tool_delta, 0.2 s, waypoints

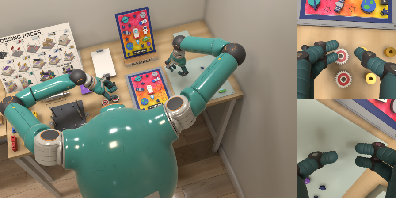R 88 1333 988, -4 100 4, -75 -6 66, 25, tips 0 -22 129, 12 21 131, -12 20 131. L -231 1302 846, 56 81 17, 27 1 -96, 26, tips 0 22 145, 12 -21 146, -12 -22 147. Base. Camera 1381, -4 85 53, 100 4 0

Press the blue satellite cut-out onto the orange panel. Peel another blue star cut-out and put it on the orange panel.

R466484499502500482500t500500500i500499500m500499500 L500500500500500500501t500500500i500499500m500499500 B500500500
